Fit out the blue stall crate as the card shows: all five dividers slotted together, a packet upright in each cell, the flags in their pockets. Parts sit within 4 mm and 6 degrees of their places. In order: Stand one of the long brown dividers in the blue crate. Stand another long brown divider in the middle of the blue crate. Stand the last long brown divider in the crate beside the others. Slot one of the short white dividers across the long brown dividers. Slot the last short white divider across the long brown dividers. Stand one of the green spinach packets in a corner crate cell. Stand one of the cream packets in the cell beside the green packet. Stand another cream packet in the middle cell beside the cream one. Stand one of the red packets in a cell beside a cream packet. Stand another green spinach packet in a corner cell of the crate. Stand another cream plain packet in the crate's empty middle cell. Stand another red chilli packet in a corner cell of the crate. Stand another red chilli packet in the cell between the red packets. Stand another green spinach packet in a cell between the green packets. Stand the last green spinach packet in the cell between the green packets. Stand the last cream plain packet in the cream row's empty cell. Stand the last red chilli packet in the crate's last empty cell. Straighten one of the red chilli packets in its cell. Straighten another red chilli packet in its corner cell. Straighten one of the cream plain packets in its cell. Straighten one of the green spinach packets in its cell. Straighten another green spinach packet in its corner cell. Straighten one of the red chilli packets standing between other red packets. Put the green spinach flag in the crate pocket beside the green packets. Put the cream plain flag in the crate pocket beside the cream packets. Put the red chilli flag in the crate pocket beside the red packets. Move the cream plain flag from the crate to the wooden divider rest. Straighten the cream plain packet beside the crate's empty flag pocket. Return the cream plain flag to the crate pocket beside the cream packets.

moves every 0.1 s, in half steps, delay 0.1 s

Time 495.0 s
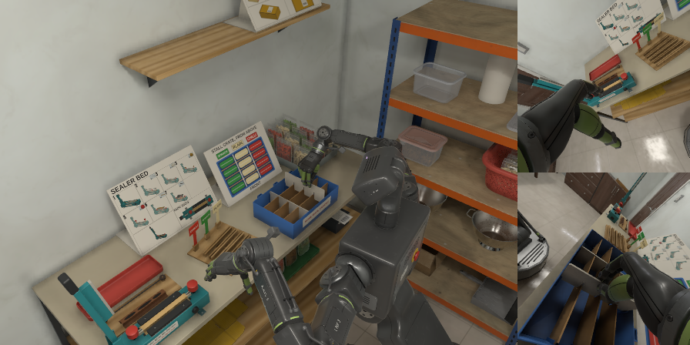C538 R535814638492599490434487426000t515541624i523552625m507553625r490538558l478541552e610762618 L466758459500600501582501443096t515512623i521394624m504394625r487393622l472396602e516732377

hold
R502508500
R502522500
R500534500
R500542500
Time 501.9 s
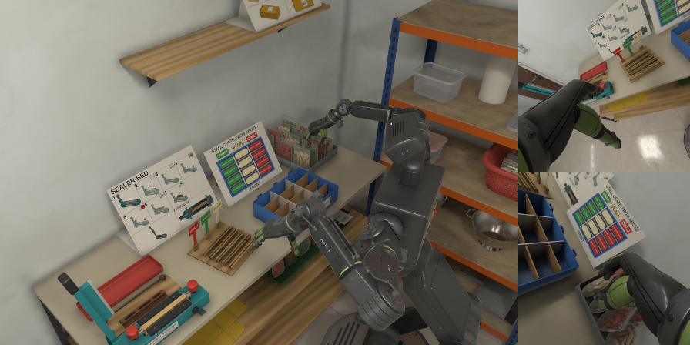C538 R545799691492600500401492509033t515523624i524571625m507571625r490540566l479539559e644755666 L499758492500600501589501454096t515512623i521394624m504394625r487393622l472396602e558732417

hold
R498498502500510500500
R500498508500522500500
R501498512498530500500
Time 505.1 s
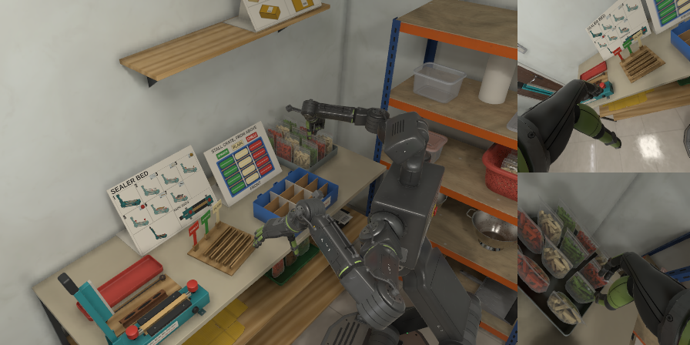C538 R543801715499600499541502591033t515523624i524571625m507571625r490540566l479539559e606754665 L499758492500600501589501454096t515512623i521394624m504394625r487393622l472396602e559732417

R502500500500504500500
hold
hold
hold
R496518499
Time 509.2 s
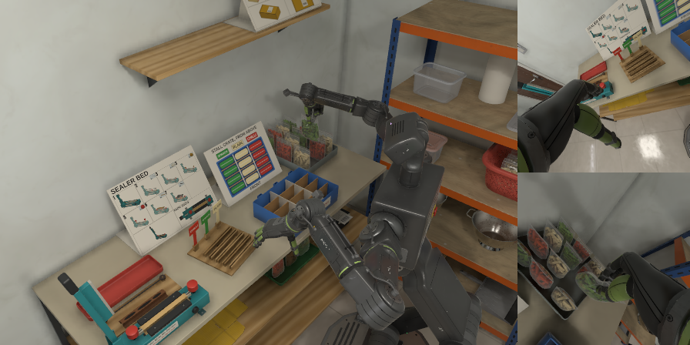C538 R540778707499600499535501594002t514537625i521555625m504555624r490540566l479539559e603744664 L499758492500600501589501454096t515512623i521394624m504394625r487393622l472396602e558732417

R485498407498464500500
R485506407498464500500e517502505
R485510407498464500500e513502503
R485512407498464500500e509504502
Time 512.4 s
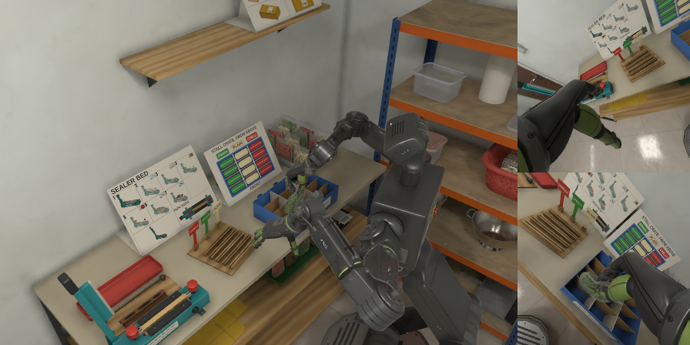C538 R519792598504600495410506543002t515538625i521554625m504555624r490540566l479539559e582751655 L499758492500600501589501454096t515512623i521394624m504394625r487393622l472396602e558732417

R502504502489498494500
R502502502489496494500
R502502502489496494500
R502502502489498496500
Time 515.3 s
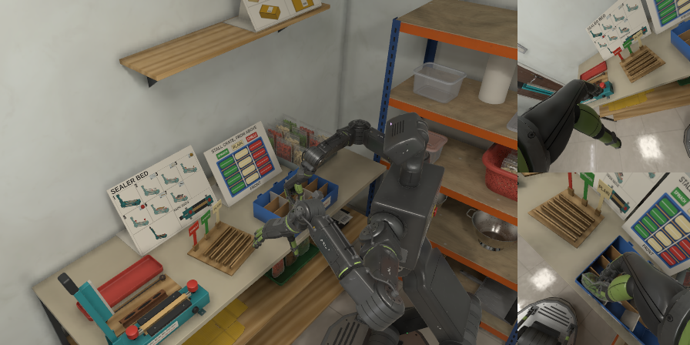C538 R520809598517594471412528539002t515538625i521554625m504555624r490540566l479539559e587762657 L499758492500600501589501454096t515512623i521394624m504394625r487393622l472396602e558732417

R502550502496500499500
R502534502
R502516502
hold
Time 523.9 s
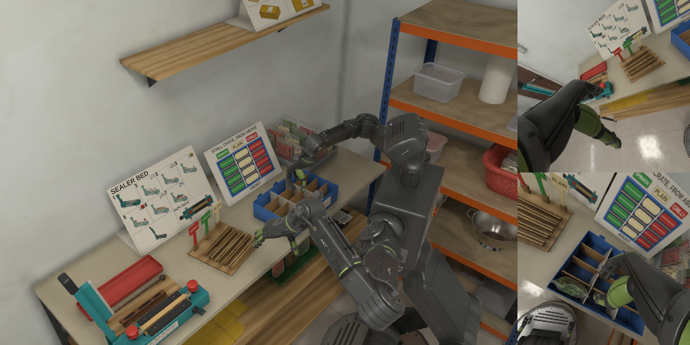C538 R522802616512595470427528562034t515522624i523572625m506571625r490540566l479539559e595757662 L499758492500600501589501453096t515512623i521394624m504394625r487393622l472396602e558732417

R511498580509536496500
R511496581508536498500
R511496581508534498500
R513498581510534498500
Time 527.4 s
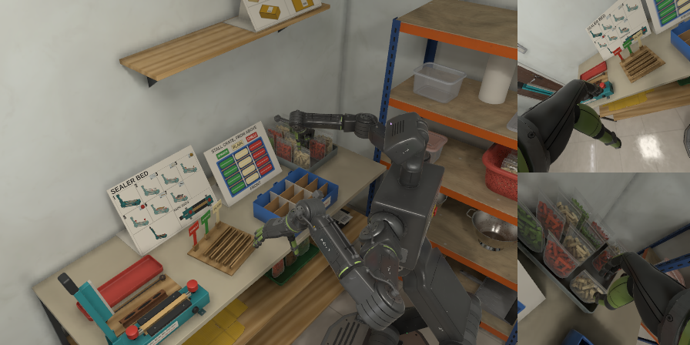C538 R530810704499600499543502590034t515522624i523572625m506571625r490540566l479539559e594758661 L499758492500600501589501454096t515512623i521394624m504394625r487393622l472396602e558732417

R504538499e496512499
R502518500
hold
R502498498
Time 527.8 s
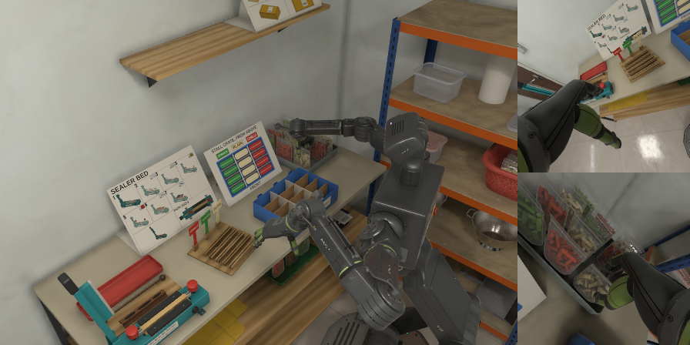C538 R530819704499600499543502590034t515522624i523572625m506571625r490540566l479539559e594761661 L499758492500600501589501454096t515512623i521394624m504394625r487393622l472396602e558732417

hold
Rt500508500i498493501m498492500
Rt500519500m497491501
Rt500517499i499493500m498491500
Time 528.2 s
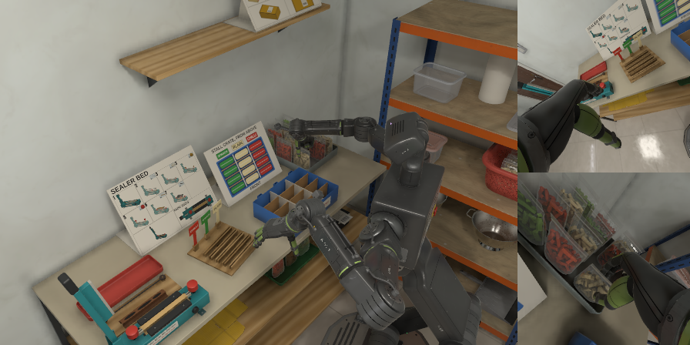C538 R530819703499600499543502590031t515524624i523570625m506569626r490540566l479539559e594761661 L499758492500600501589501454096t515512623i521394624m504394625r487393622l472396602e558732417

Ri500492500m500489498
Rt501506499i500491500m501489498
Ri499491499m501492498
Ri499490497m500495498
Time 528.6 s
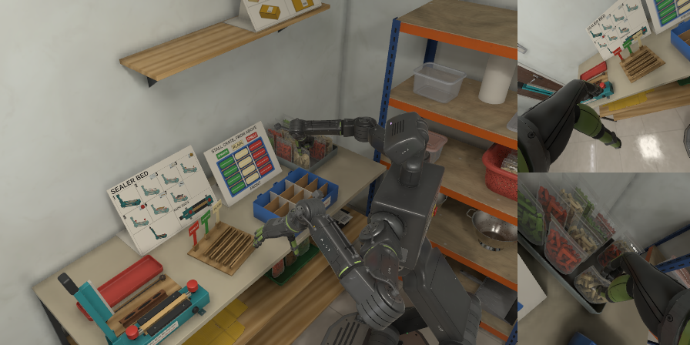C538 R530819704499600499543502590007t515537625i522562627m504557625r490540566l479539559e594761661 L499758492500600501589501454096t515512623i521394624m504394625r487393622l472396602e558732417

hold
hold
hold
R502474500
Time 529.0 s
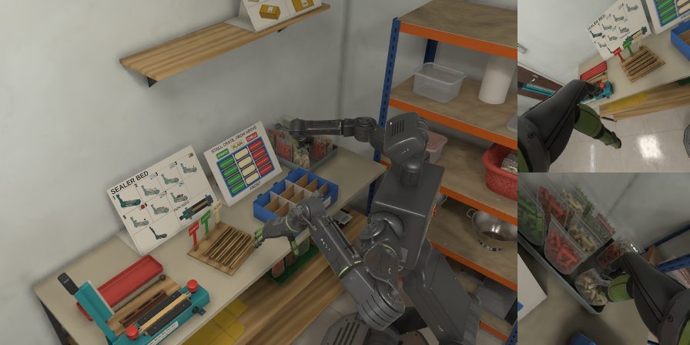C538 R530819704499600499543502590003t515537625i521556625m504554624r490540566l479539559e594761661 L499758492500600501589501454096t515512623i521394624m504394625r487393622l472396602e558732417

R502448500
R502426498
R502418491500496500500
R506426470500484500500
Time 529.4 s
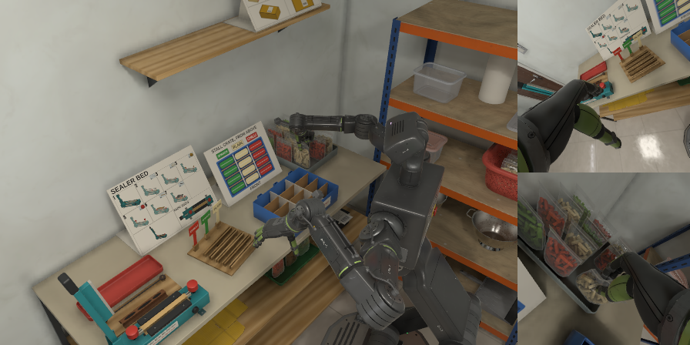C538 R530809703499600499543502590003t515537625i521556625m504554624r490540566l479539559e595757662 L499758492500600501589501454096t515512623i521394624m504394625r487393622l472396602e558732417

R508444449500472500500e536474515
R507458437500468498500e537478513
R508468433498466498500
R506472433498464500500
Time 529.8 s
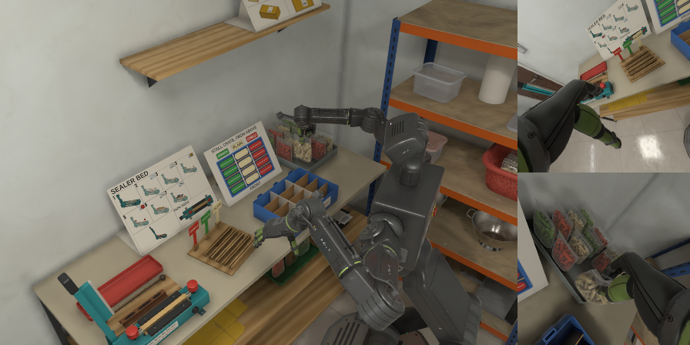C538 R531796694499600499526501596002t515537625i521556625m504554624r490540566l479539559e602752664 L499758492500600501589501453096t515512623i521394624m504394625r487393622l472396602e558733417

R507474435498466500500
R507480435500466500500
R507486435500466500500
R506488433498464498500
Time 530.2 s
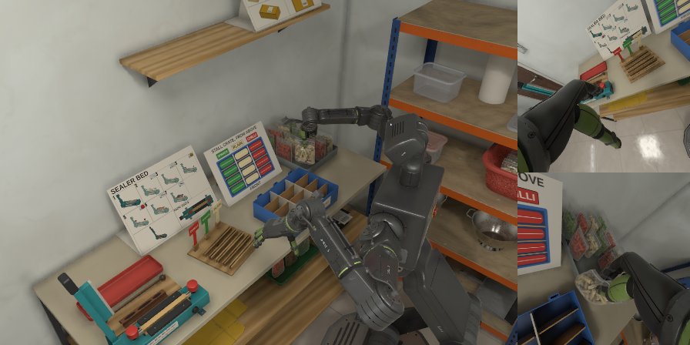C538 R532791679499600499500501600002t515537625i521555625m504554624r490540566l479539559e609750666 L499758492500600501589501454096t515512623i521394624m504394625r487393622l472396602e558733418

R509490435498464498500
R509490435498466500500e517488503
R507490435500466500500e515490503
R506490433500466500500
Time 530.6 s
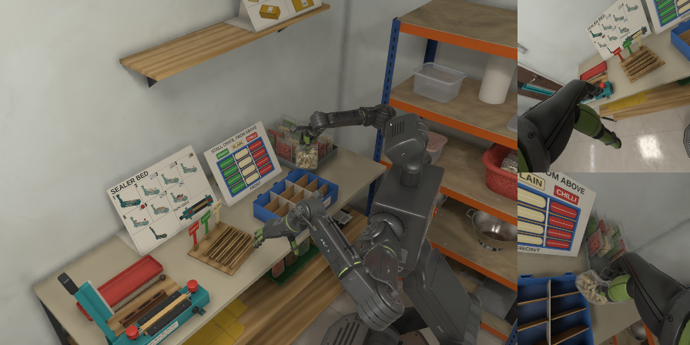C538 R534789665500600498474502596002t515537625i521555625m504554624r490540566l479539559e613749667 L499758492500600501589501453096t515512623i521394624m504394625r487393622l472396602e558733418

R506492433498466500500
R507490435498466500500
R507488435500464498500
R509488435500464498500
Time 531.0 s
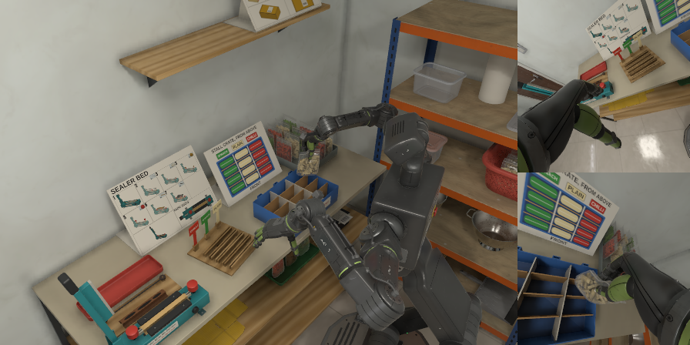C538 R535787650500600499449501586002t515537625i521555625m504554624r490540566l479539559e614749667 L499758492500600501589501453096t515512623i521394624m504394625r487393622l472396602e558732417

R507490435498466500500
R507490435498466500500
R507490435500466500500e491490498
R506490433500466500500e489488498
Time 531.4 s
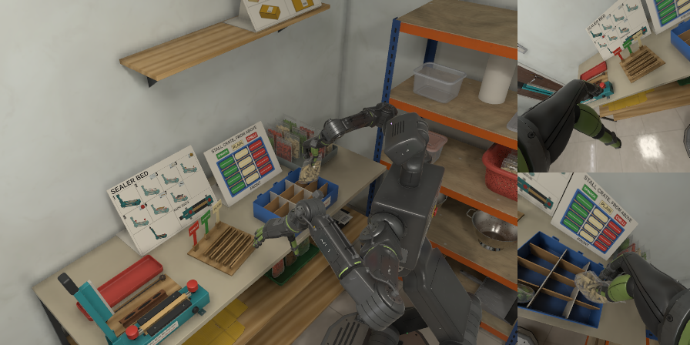C538 R536785636501600499428502570002t515537625i521555625m504554624r490540566l479539559e613748667 L499758492500600501589501454096t515512623i521394624m504394625r487393622l472396602e558732417

R507492435498466500500
R507506443498470500500
R507524456500474500500
R505538474500484500500
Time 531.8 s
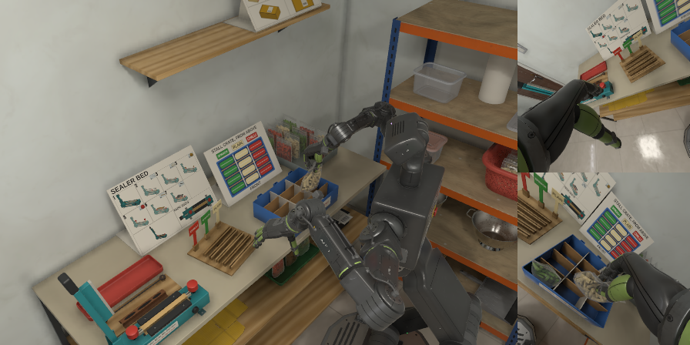C538 R537785622501600499413501550002t515537625i521555625m504554624r490540566l479539559e610747666 L499758492500600501589501454096t515512623i521394624m504394625r487393622l472396602e558732417

R502540491
R502526498
hold
hold
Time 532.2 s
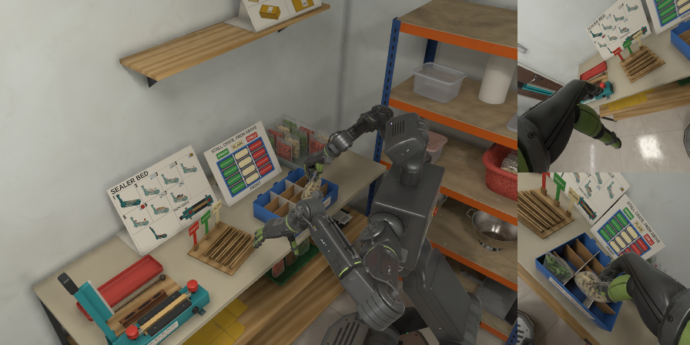C538 R538792618501600499410501543002t515537625i521555625m504554624r490540566l479539559e609751666 L499758492500600501589501454096t515512623i521394624m504394625r487393622l472396602e558732417

R500498502
hold
hold
hold
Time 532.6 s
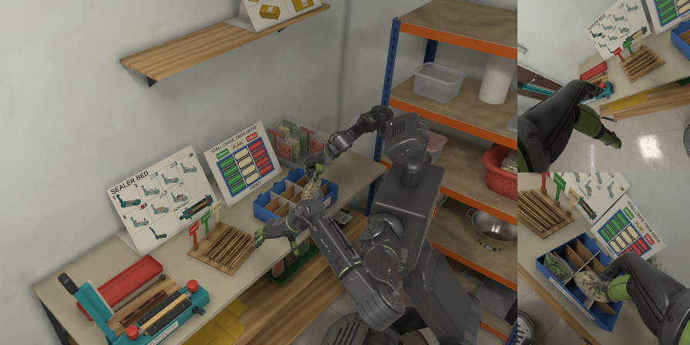C538 R538793618501600499410501543002t515537625i521555625m504554624r490540566l479539559e609751666 L499758492500600501589501454096t515512623i521394624m504394625r487393622l472396602e558732417

hold
R508504498499498496500
R511512496496496493500
R505524497496496493500
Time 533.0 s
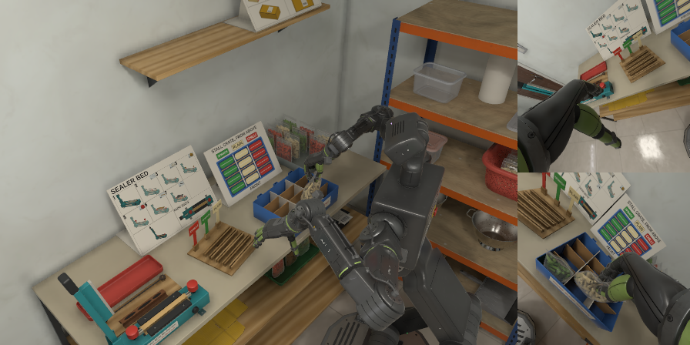C538 R538793618502600499410503543002t515537625i521555625m504554624r490540566l479539559e610751666 L499758492500600501589501454096t515512623i521394624m504394625r487393622l472396602e558732417

R498534500496498493500
R496540503496500491500
R495540503495500487500
R492542502492500483500e483510495
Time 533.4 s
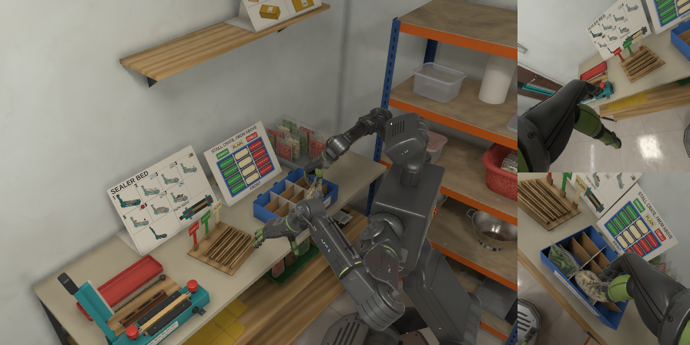C538 R538800617509600496409510541002t515537625i521555625m504554624r490540566l479539559e609754666 L499758492500600501589501454096t515512623i521394624m504394625r487393622l472396602e558732417

R490546502492500483500e480510494
R493552504493500487500e484518493
R496556503496500491500
R498548502
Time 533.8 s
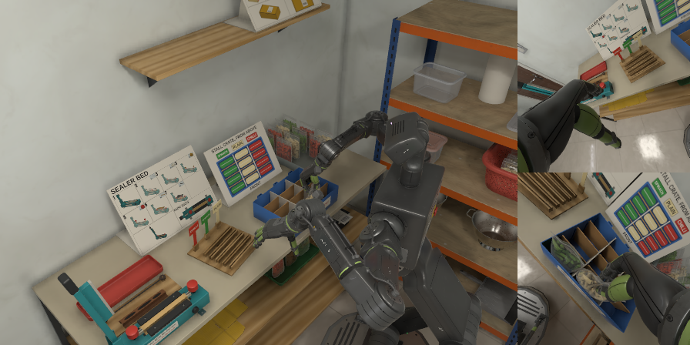C538 R537811617521597491411523540002t514537625i521554624m504554624r490540566l479539559e605757665 L499758492500600501589501454096t515512623i521394624m504394625r487393622l472396602e558732417

R500536500
R502518500500500500500
hold
hold
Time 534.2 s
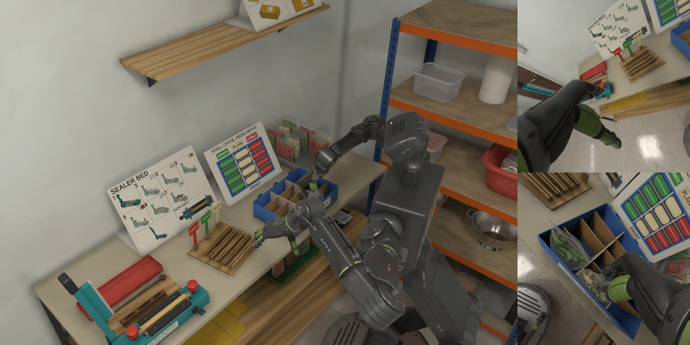C538 R537819618523597490412525540002t514537625i521554624m504554624r490540566l479539559e604761665 L499758492500600501589501454096t515512623i521394624m504394625r487393622l472396602e558732417

hold
hold
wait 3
R502474500
R502448500
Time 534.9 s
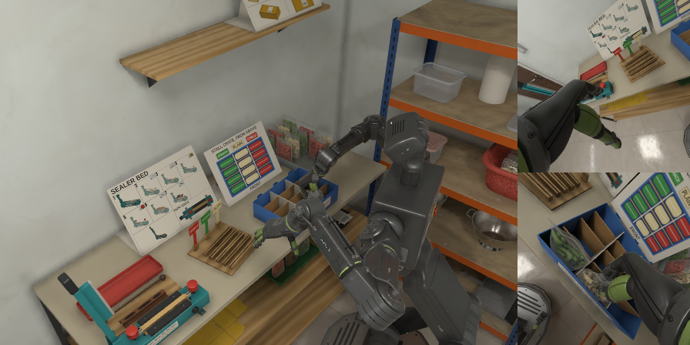C538 R537819618523597490412525540002t514537625i521554624m504554624r490540566l479539559e605761665 L499758492500600501589501454096t515512623i521394624m504394625r487393622l472396602e558732417

R502436500
R502434502
R500434502e500464500 Le500500502
R500436500
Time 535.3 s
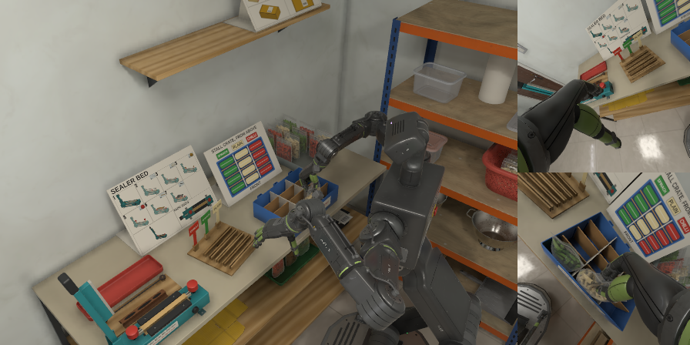C538 R537806618523597490412525540002t514537625i521554624m504554624r490540566l479539559e605756665 L499758492500600501589501454096t515512623i521394624m504394625r487393622l472396602e558732417

R502440500
R502448500
R502470500
R502490502
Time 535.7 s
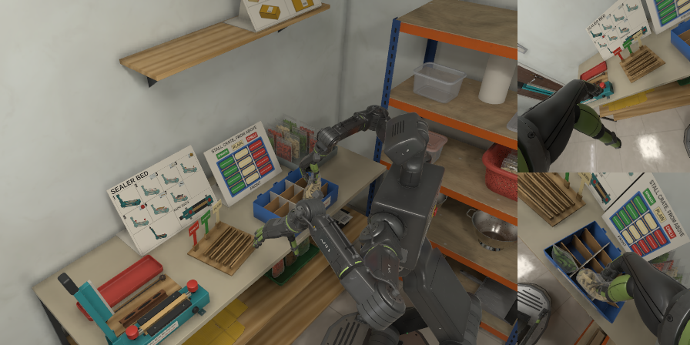C538 R537794617523597490412525540002t514537625i521554624m504554624r490540566l479539559e604749665 L499758492500600501589501454096t515512623i521394624m504394625r487393622l472396602e559732418

hold
hold
hold
hold
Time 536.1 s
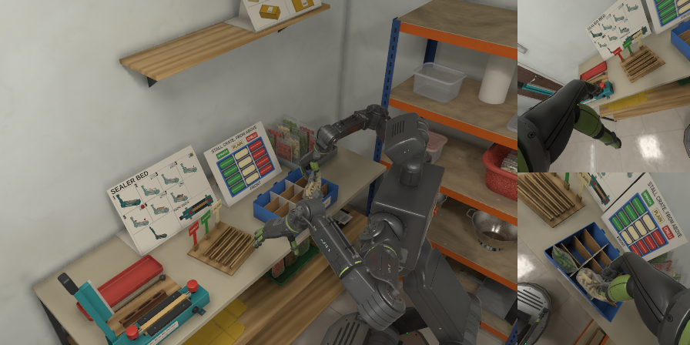C538 R537793618523597490412525540002t514537625i521554624m504554624r490540566l479539559e604749665 L499758492500600501589501454096t515512623i521394624m504394625r487393622l472396602e559732418

hold
hold
hold
hold
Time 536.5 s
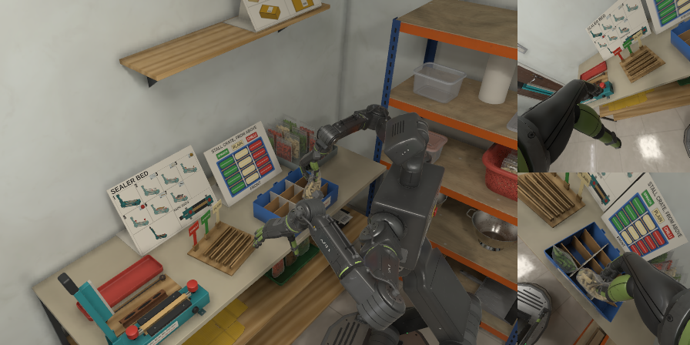C538 R537793618523597490412525540002t514537625i521554624m504554624r490540566l479539559e604749665 L499758492500600501589501454096t515512623i521394624m504394625r487393622l472396602e559732418

hold
hold
hold
hold
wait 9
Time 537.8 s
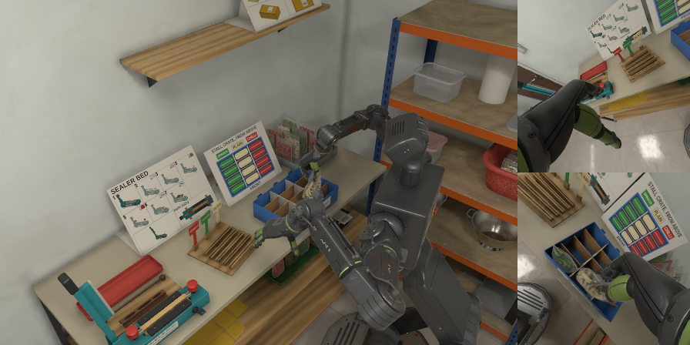C538 R537793618523597490412525540002t514537625i521554624m504554624r490540566l479539559e604749665 L499758492500600501589501454096t515512623i521394624m504394625r487393622l472396602e559732418

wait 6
R503506504
R503512505
R504516507
R504514507
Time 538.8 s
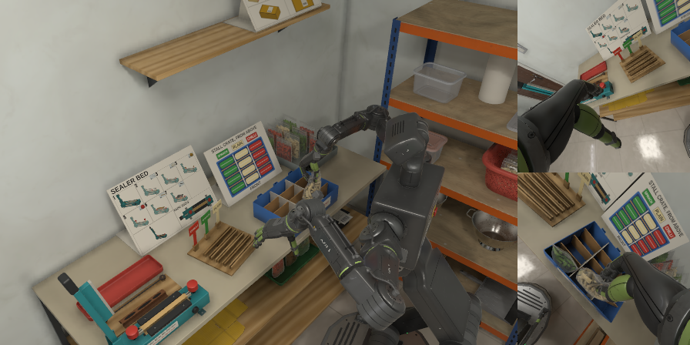C538 R537794618523597490412525540002t514537625i521554624m504554624r490540566l479539559e604750665 L499758492500600501589501454096t515512623i521394624m504394625r487393622l472396602e559732418

R505508505
hold
hold
R500498500
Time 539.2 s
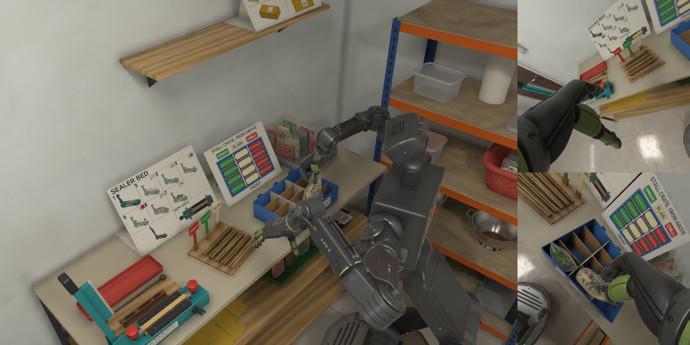C538 R537797619523597490412525540002t514537625i521554624m504554624r490540566l479539559e606751665 L499758492500600501589501454096t515512623i521394624m504394625r487393622l472396602e559732418

hold
hold
hold
hold
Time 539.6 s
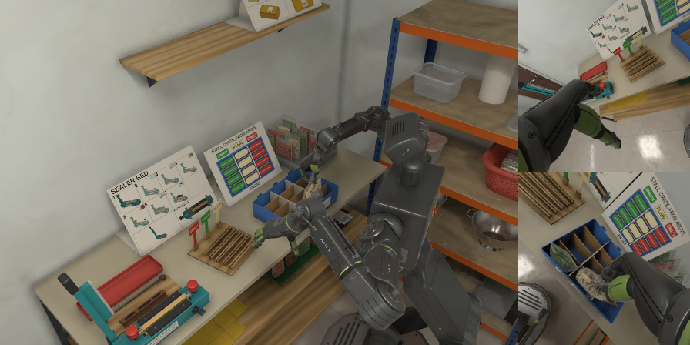C538 R537797619523597490412525540002t514537625i521554624m504554624r490540566l479539559e605751665 L499758492500600501589501454096t515512623i521394624m504394625r487393622l472396602e559732418

hold
hold
hold
hold
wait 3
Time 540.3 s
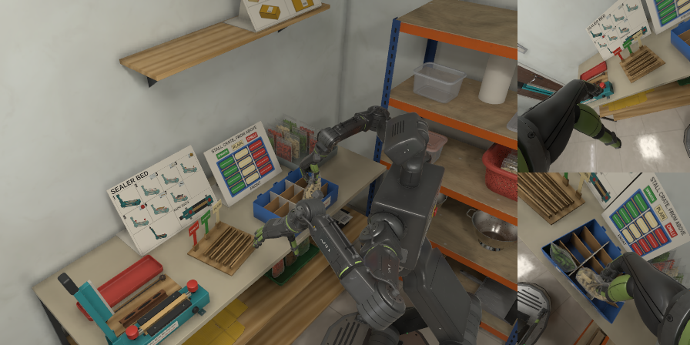C538 R537797619523597490412525540002t514537625i521554624m504554624r490540566l479539559e605751665 L499758492500600501589501454096t515512623i521394624m504394625r487393622l472396602e559732418

hold
hold
hold
hold
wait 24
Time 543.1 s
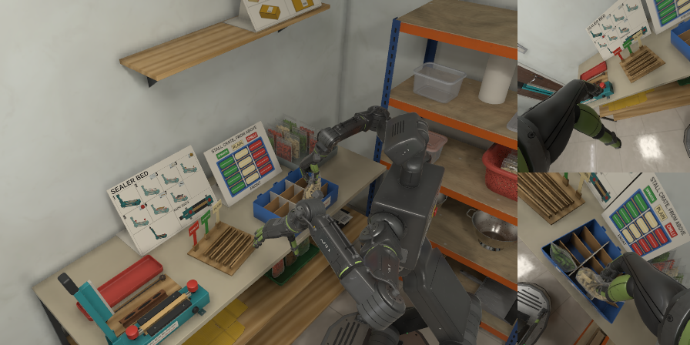C538 R537797619523597490412525540002t514537625i521554624m504554624r490540566l479539559e605751665 L499758492500600501589501454096t515512623i521394624m504394625r487393622l472396602e559732418

hold
hold
hold
hold
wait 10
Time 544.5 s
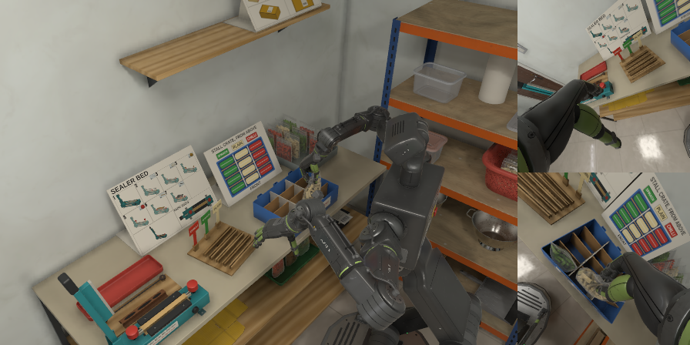C538 R537797619523597490412525540002t514537625i521554624m504554624r490540566l479539559e605751665 L499758492500600501589501454096t515512623i521394624m504394625r487393622l472396602e559732418

hold
hold
hold
hold
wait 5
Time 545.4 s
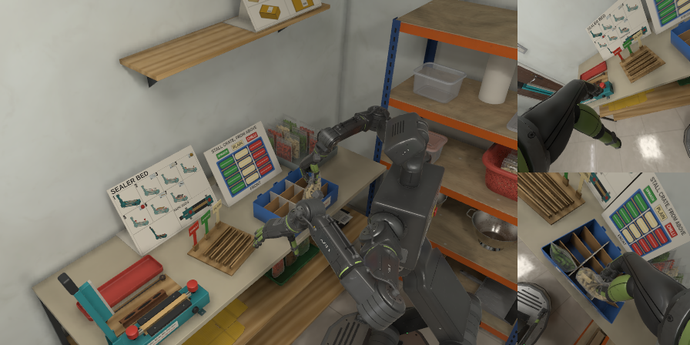C538 R537797619523597490412525540002t514537625i521554624m504554624r490540566l479539559e605751665 L499758492500600501589501454096t515512623i521394624m504394625r487393622l472396602e559732418

hold
hold
hold
hold
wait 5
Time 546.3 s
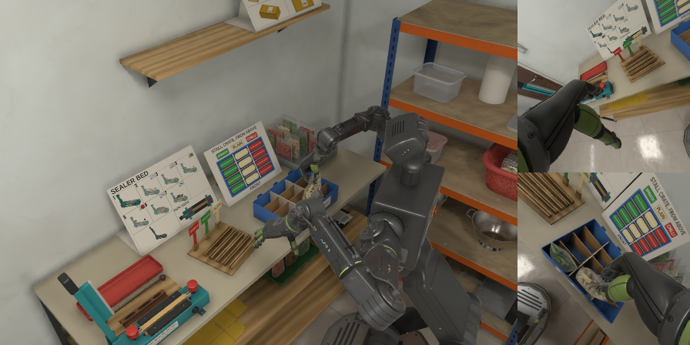C538 R537797619523597490412525540002t514537625i521554624m504554624r490540566l479539559e605751665 L499758492500600501589501454096t515512623i521394624m504394625r487393622l472396602e559732418

hold
hold
hold
hold
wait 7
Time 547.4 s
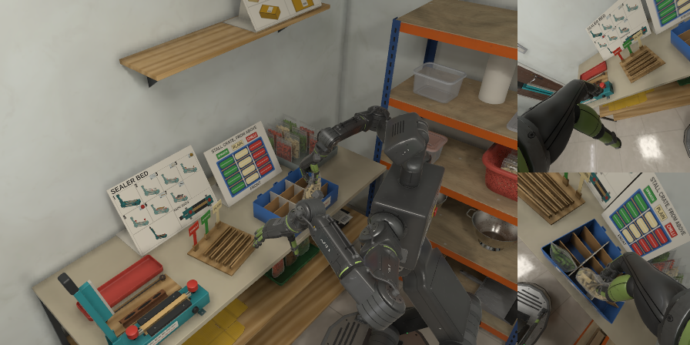C538 R537797619523597490412525540002t514537625i521554624m504554624r490540566l479539559e605751665 L499758492500600501589501454096t515512623i521394624m504394625r487393622l472396602e559732418

R502500502
R502510502498500500500
R504520501498500498500
R505530503
R502538502500500498500
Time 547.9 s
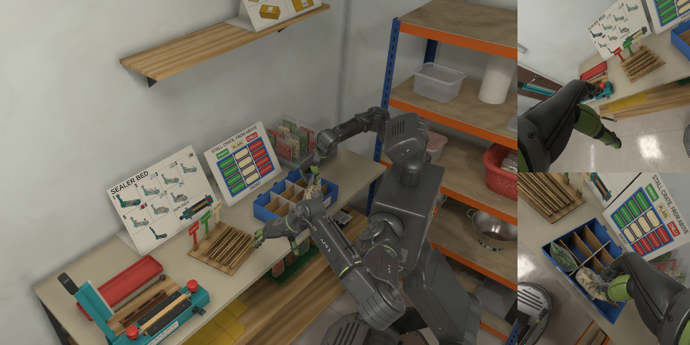C538 R537799619523597489412526540002t514537625i521554624m504554624r490540566l479539559e606752665 L499758492500600501589501454096t515512623i521394624m504394625r487393622l472396602e559732418

R500546498501500494500
R497552495502500491500
R495554495505500493500e476518491
R497554495505500495500e478514492 Le498502500
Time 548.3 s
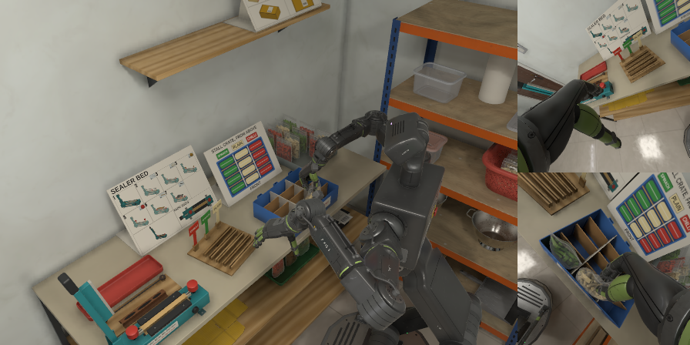C538 R537809619528596490413529540002t514537625i521554624m504554624r490540566l479539559e604757665 L499758492500600501589501454096t515512623i521394624m504394625r487393622l472396602e559732418

R499544496505500497500
R500532498504500497500
R500514498
hold
